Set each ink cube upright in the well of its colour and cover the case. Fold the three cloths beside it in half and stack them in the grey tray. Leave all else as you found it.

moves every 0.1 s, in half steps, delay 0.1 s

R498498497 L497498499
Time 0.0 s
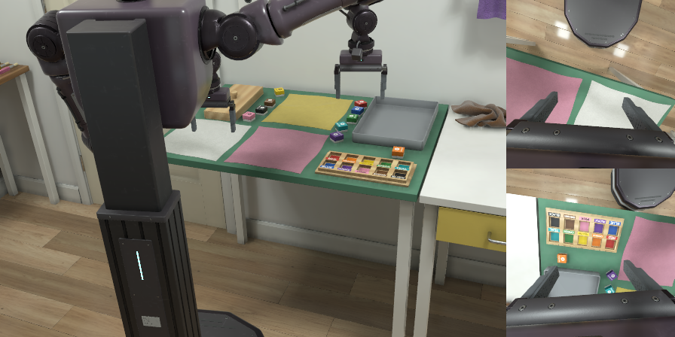C530 R565666631500600500402500519110e559571562 L459693648500600500402500519110e390670599

R496492498 L497492499
R496478498e499482503 L499480498e504482502
R499462498e499464503 L499464498e503464501
R498454497e500456504 L497456499e503456501
R496456498e500458504 L496458498e501458502
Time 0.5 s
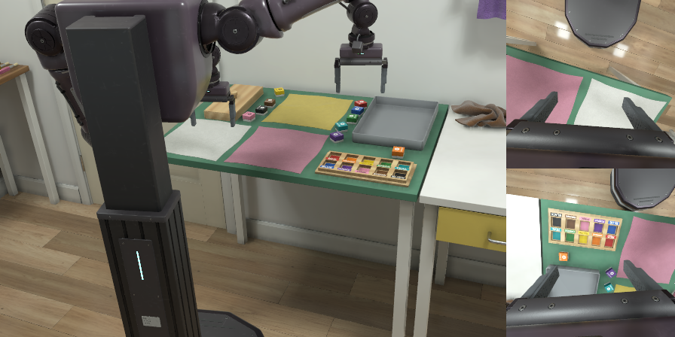C530 R565659631500600500402500519110e558564561 L459686648500600500402500519110e390664599

R496466498e501464506 L498466497e501460502
R499482498e500480504 L499482498e501476502
hold
R498500497 L497500499
hold
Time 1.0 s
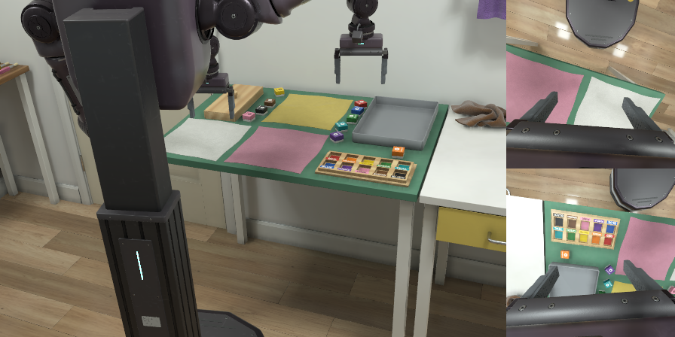C530 R565655631500600500402500519110e559560562 L459682648500600500402500519110e390658599

hold
hold
B501500497
B503500491
B505500483
B507499474
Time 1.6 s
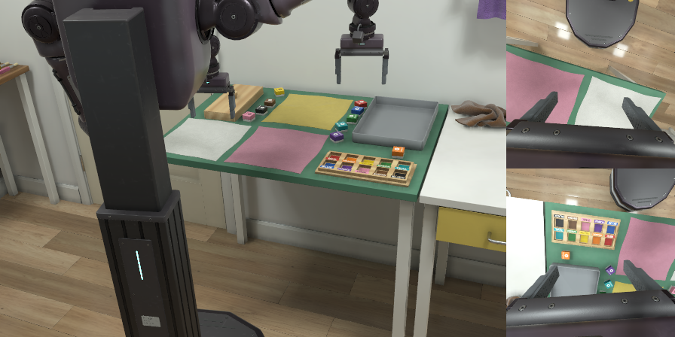C530 R566655629500600500402500521110e559560559 L461681648500600500402500520110e391658601

B509499467
B512499460
B514499454
B515498447
B517498441
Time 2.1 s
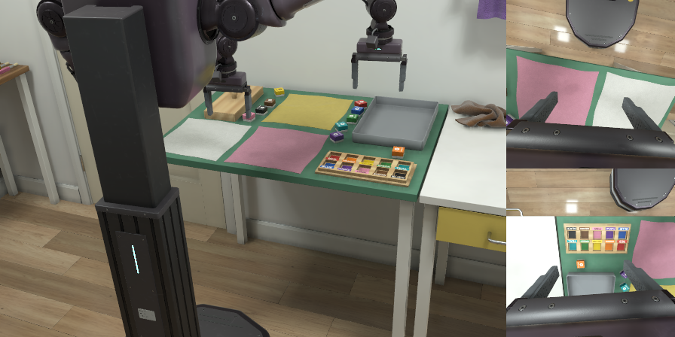C530 R578655614500600500406500535110e560560545 L476681648500600500406500535110e401658613

B518497436
B520497431
B521497428
B522497424
B522497422
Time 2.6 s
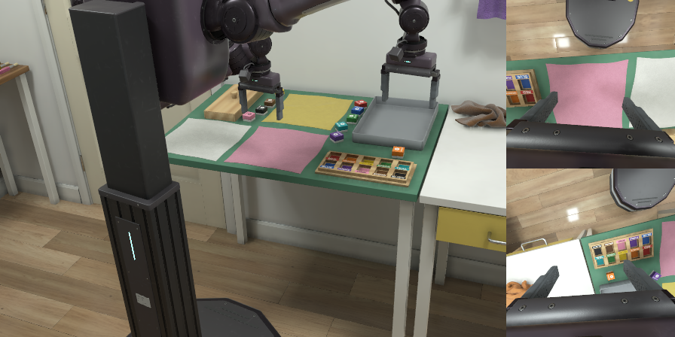C530 R590655587500600500417500555110e557560526 L499681644500600500417500555110e416658626

B523497420
B523497418
B523497418
B523497419
B523496420
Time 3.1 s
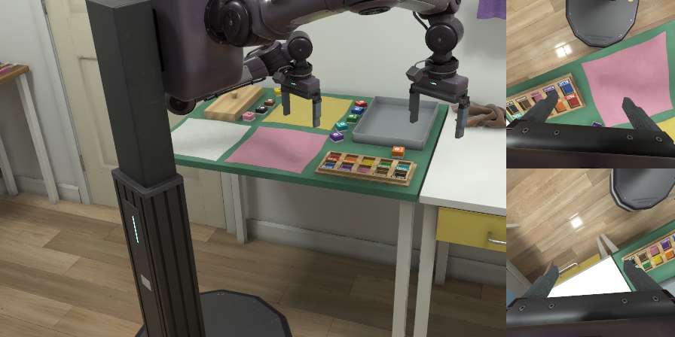C530 R596655545500600500440500580110e543560496 L529681629500600500440500580110e448658640

B522496422
B522497425
B521498428
B519498432
B518498437
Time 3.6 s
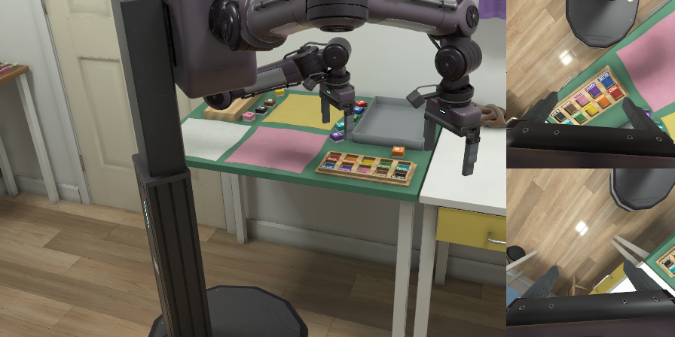C530 R590655508500600500466500594110e525560477 L550681608500600500466500594110e475658643

B517498442
B515498448
B513498455
B511499462
B509499468
